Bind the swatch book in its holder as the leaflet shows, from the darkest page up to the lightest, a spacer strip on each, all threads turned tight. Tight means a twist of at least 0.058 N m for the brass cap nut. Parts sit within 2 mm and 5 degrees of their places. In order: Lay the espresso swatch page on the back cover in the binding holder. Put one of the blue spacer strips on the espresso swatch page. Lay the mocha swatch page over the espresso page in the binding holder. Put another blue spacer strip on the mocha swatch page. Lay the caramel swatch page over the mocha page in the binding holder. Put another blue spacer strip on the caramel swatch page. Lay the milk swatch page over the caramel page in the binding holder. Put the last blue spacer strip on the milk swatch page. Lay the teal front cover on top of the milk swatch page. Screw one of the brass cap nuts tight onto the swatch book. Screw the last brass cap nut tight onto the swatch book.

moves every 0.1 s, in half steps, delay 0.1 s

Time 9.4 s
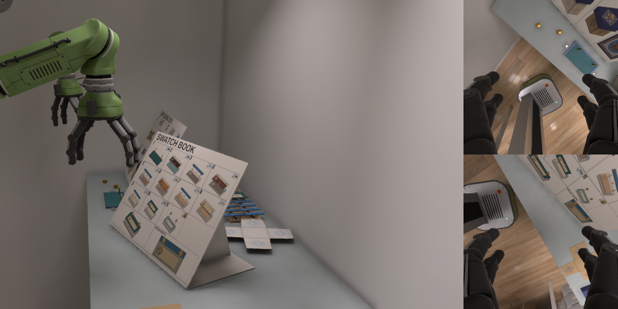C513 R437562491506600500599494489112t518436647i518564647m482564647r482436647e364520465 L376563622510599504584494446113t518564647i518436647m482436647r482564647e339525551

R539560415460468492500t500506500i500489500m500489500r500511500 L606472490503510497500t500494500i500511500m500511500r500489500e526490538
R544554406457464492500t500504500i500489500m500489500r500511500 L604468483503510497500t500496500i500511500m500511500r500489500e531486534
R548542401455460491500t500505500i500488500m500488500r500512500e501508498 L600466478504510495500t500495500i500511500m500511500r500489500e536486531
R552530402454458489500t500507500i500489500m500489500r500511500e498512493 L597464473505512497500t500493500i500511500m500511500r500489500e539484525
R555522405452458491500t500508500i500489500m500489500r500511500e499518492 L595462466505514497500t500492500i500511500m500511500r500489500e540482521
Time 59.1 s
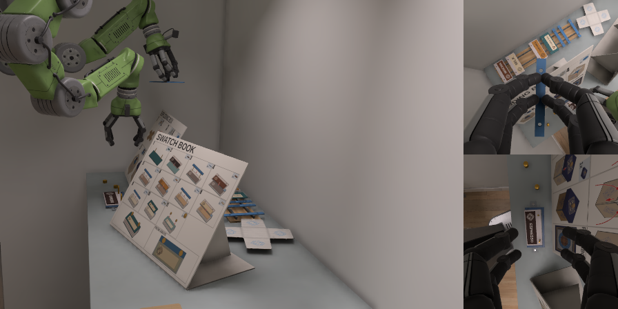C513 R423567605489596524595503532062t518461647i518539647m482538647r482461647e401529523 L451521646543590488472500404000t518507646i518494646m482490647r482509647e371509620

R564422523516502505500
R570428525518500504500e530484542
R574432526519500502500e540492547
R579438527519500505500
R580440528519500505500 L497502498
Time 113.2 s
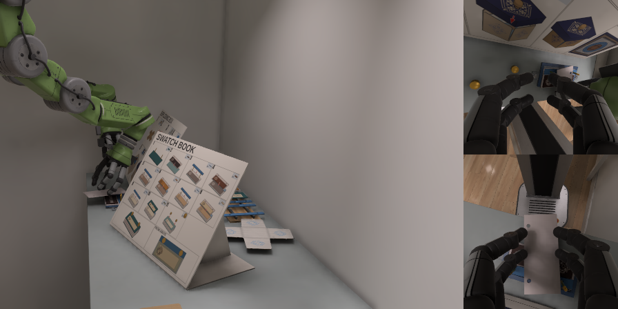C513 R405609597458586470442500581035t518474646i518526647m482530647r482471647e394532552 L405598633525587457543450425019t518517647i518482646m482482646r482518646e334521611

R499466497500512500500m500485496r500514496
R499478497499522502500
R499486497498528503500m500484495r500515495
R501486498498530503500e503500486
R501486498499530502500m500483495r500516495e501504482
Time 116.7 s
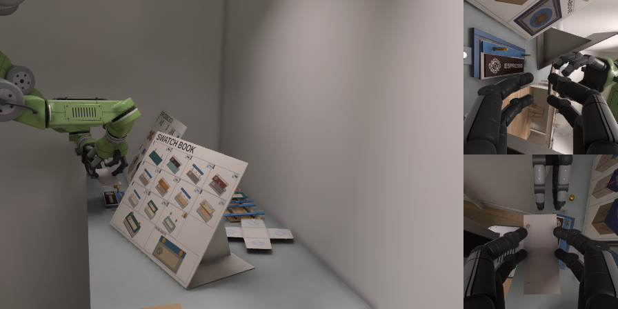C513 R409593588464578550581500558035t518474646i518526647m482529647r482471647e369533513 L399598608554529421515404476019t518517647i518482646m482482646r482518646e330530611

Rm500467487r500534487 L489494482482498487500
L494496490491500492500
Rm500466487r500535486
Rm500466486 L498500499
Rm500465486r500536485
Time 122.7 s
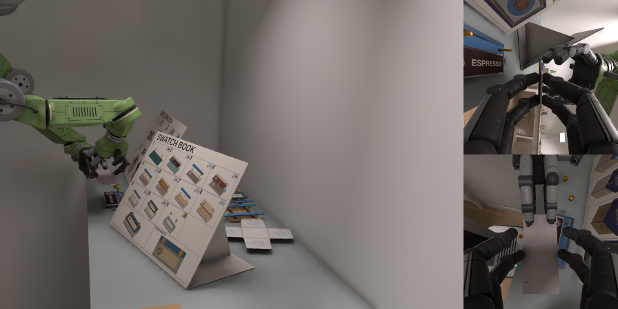C513 R409592588464578550581500558063t518460647i518540647m482535646r482467646e369533513 L401597599558513420508401489000t518507646i518491646m482494646r482507646e330532610

hold
R498490499m500502500r500497500
R498464499m500501500r500498500 Lt500488494i500518491m500513494r500486493
R499436502500502500500
R501410505
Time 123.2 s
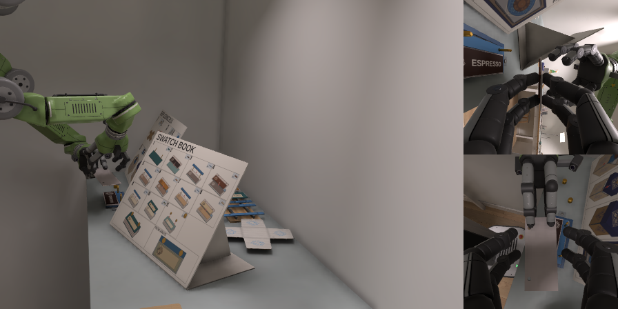C513 R409585589464579551582500558063t518460647i518540647m482540647r482460647e368530513 L401597599558513420508401489000t518507646i518491646m482494646r482507646e330532610

R508396509500504500500
R519390520498504499500
R530398531495502497500
R544408544490498494500
R556420551484492491500 L502498497500504500500
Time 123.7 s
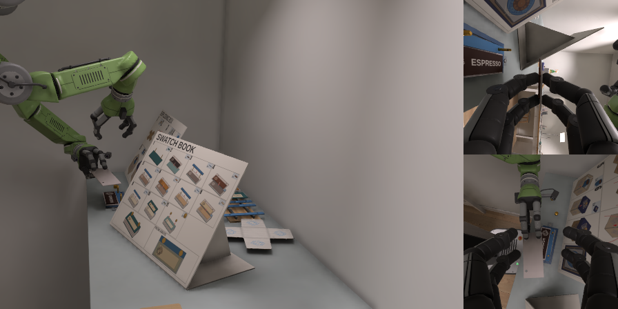C513 R414561594467581549583500556063t518460647i518540647m482540647r482460647e373523516 L401597599558513420508401489000t518507646i518491646m482494646r482507646e330532610

R569432556484490488500 L509494489500518500500
R581446556484492488500 L514492483504530493500
R590460552485492487500 L515492481515534478500
R597470544485490487500 L514492480522534466500
R604480532486488485500 L513490477522534457500
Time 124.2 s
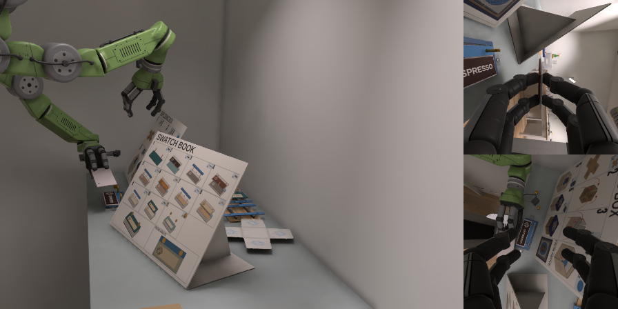C513 R438545609473591532577501563063t518460647i518540647m482540647r482460647e399508539 L404595594539515409490402480000t518507646i518491646m482494646r482507646e338532614

R606486517486486485500 L512490475521532455500
R608494497487484483500 L511490472520528454500
R605498477487482483500 L511490469518526453500
R599500455488478484500 L512492468517524450500
R593500438489476482500 L512492468518522448500r500487494
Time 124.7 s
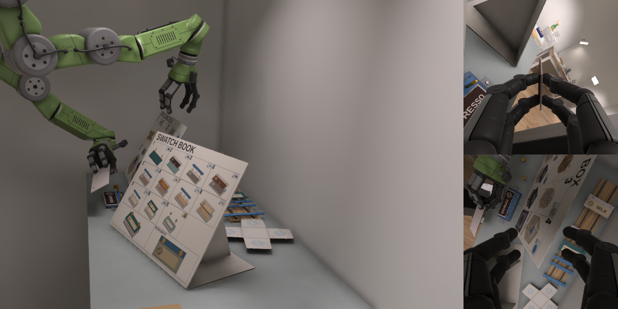C513 R464543609480597517567501574063t518460647i518540647m482540647r482460647e415499550 L407593588523518404449419472000t518507646i518491646m482494646r482507646e342533614

R580500424489474480500 L511492465516518447500
R569498412489472480500 L510492462515514446500
R557496404489472482500 L509492459516512444500
R547496402489472482500e503506467 L508492458516512444500
R532494417493474484500 L509494459516512444500
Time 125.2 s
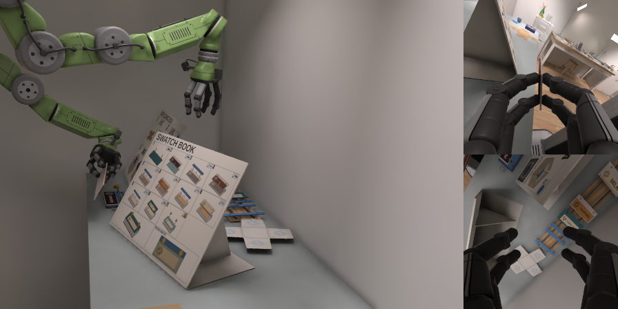C513 R484542587493600504547500588063t518460647i518540647m482540647r482460647e424498547 L410592578518524405413459473000t518507646i518491646m482494646r482507646e340535610

R518494437495480488500 L510496458516512444500
R507498467497490494500 L510496458517512445500
L511496456516510447500i500519490m500512494
L511496456517510445500
L510498455517510445500
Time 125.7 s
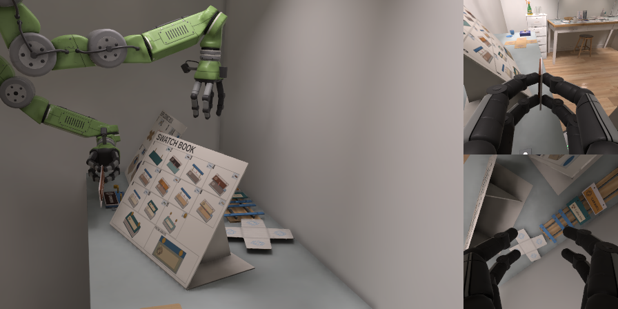C513 R489542576500600501536500593063t518460647i518540647m482540647r482460647e423500541 L414591566521529407402511481000t518507646i518491646m482494646r482507646e335538605

L509498452517510445500
L510498450520510445500
L511500449520510445500
L511500449522510446500
L511502449523510448500
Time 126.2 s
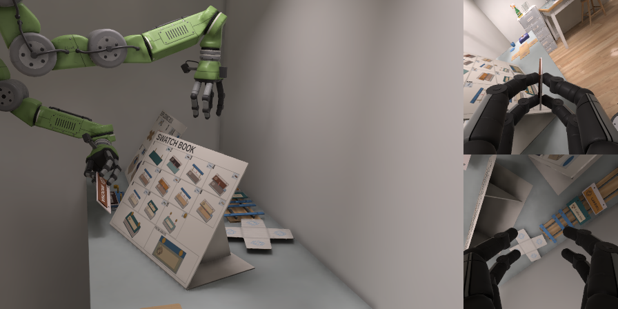C513 R488542576500600500536500593063t518460647i518540647m482540647r482460647e422500541 L418591553528533410420560498000t518507646i518491646m482494646r482507646e330540602

L514504448523512448500
L514506448523512448500
L514504448525512448500
L513506445527514449500t500487494m500512495r500488495
L514508443524514454500
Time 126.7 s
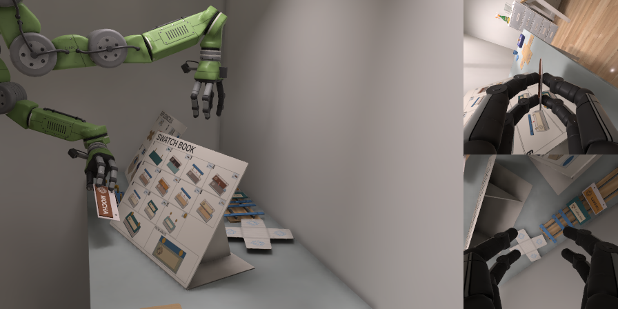C513 R489542576500600500536500593063t518460647i518540647m482540647r482460647e423500541 L422593539535538415457588522000t518507646i518491646m482494646r482507646e328543600

L519512435520510461500
L523516423516504472500
L529522413508496486500
L532526412502492497500
L528526426
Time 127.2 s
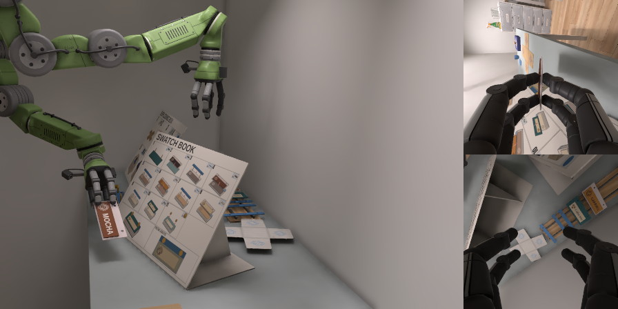C513 R489542576500600500536500593063t518460647i518540647m482540647r482460647e423500541 L429598519542540418482591536000t518507646i518491646m482494646r482507646e334544597

L519520446
L509510473
hold
hold
L496498502500498500500
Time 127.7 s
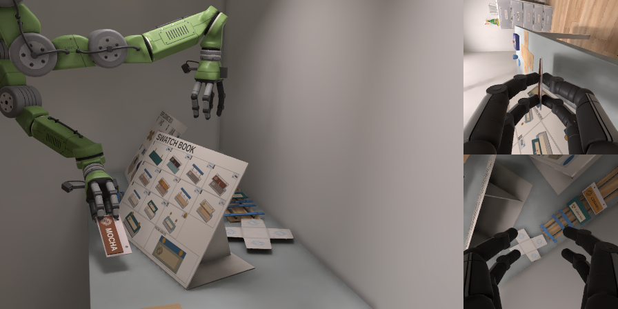C513 R489542576500600500536500593063t518460647i518540647m482540647r482460647e422500541 L433601509543541419481591536000t518507646i518491646m482494646r482507646e343544591

hold
hold
R498498499
hold
L499498502
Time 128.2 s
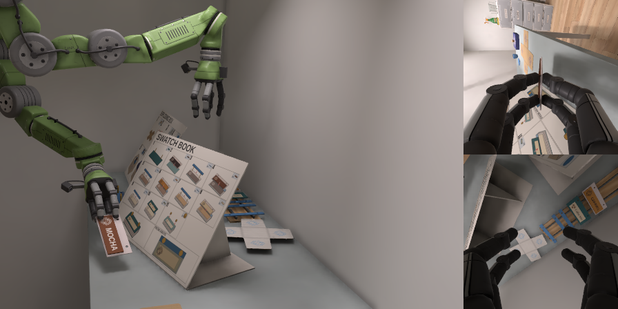C513 R489542576500600500536500593063t518460647i518540647m482540647r482460647e423500541 L433601509543541420481591536000t518507646i518491646m482494646r482507646e343544591

hold
hold
L502504501502500501500
L504512500505500503500t500488494i500518491m500510496r500490496
L505520499507500504500t500489494i500516492m500509496r500491496
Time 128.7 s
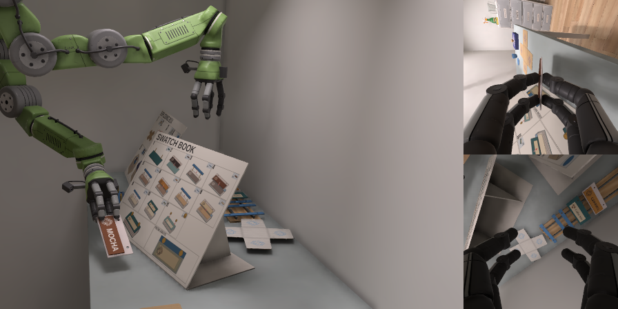C513 R489542576500600500536500593063t518460647i518540647m482540647r482460647e423500541 L434603509543542420480591537000t518507646i518491646m482493647r482507646e344543590

L502524497509500505500t500490495i500515493m500508497r500492497
L496526502511500504500i500514493m500508496
L493526508511500504500t500491496
L491526511512500507500i500513494m500507497r500492497
L491524511512500507500
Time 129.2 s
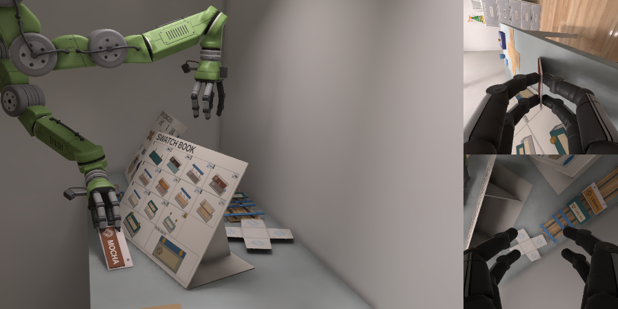C513 R489542576500600500536500593063t518460647i518540647m482540647r482460647e423500541 L434609510541551424476586545000t518507646i518491646m482493646r482508647e346542589

L492524509512500507500r500492497
L494522506514500508500i500512494
L495520504515500506500i500511495
L495520504513500505500m500506497r500492496
L495516504510500506500
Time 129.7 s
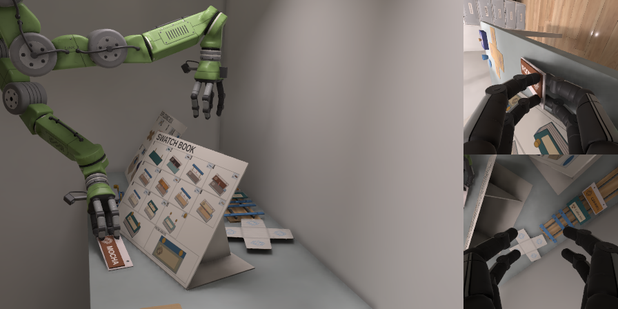C513 R489542576500600500536500593063t518460647i518540647m482540647r482460647e423500541 L432616512537562431471579554001t518509647i518491645m482494646r482509647e349540587

L496512502509500505500t500492496i500508497m500504498r500493497
L499504497510500506500t500497499i500503500m500501500r500497499
L500500496517500507500t500500499i500500501m500499501r500500499
L501498494518500508500t500500499i500499500m500498500r500501499
L502494492516500509500t500498499i500501500m500499500r500499500
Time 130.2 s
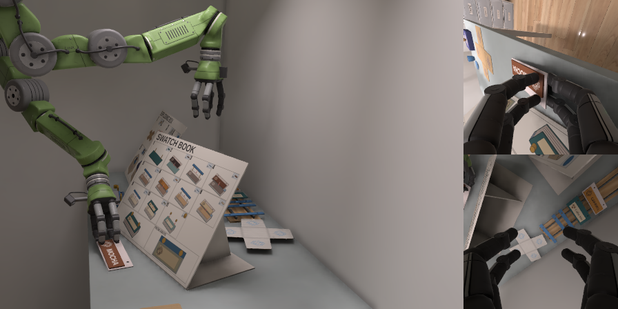C513 R489542576500600500536500593063t518460647i518540647m482540647r482460647e423500541 L432618512534570437467571562007t518512648i518490646m482493646r482511648e352538585

L502494492516500509500t500498499i500500499m500499500r500499500
L504494493517500507500t500500499i500498500m500496500r500501499
L504494493517500507500t500506498i500490500m500488500r500508498
L501496494516500509500t500501498i500494501m500493500r500503498
L501494494516500509500t500505499i500490501m500492501r500507499
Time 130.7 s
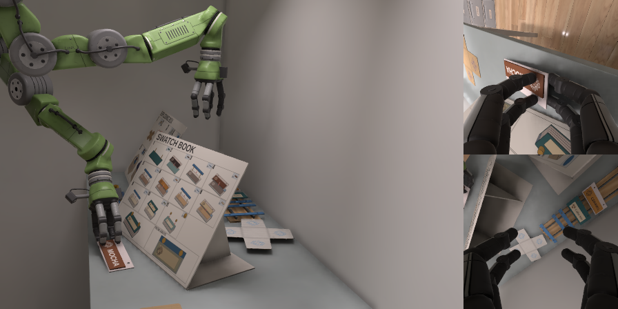C513 R489542576500600500536500593063t518460647i518540647m482540647r482460647e423500541 L433617510528581448462559571016t518516647i518484645m482486646r482515647e357532580

L500494496514500508500i500495501r500504500
L498496499515500506500t500507500i500492500m500493500r500507500
L499498502517500507500t500503500i500497500m500496500r500503500
L499496502516500509500t500506500i500495500m500493500r500506500
L499496502514500508500t500503500i500498500m500496500r500503500
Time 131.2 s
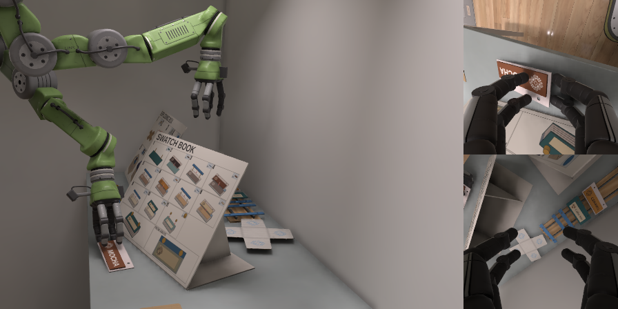C513 R489542576500600500536500593063t518460647i518540647m482540647r482460647e423500541 L434617510522589460458545579031t518522646i518475646m482478647r482522646e362527574

L499498502514500508500t500506500i500496500m500494500r500506500
L499498502514500508500t500503500i500499500m500497500r500503500
L498496503509500505500t500505500i500496500m500494500r500506500
L496496507t500503500m500497500r500503500
L496496507t500505500i500494500m500494500r500506500
